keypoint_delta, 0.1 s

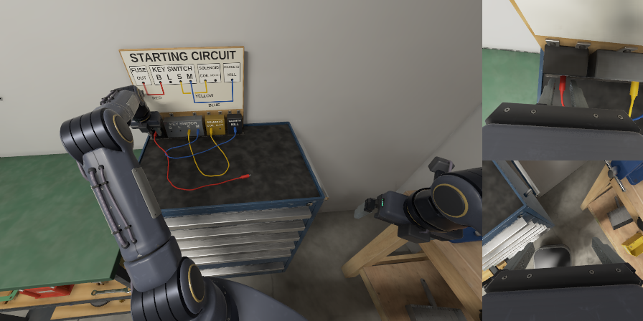R 332 411 208, 15 94 31, 91 0 -42, 110. L -371 505 671, -4 92 39, 100 0 9, 28. Base. Head 25 45. Camera 559, 0 71 71, 100 0 0

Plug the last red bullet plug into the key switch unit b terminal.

R500500499500500501500500501 L510473484503501500503501502 B500500500
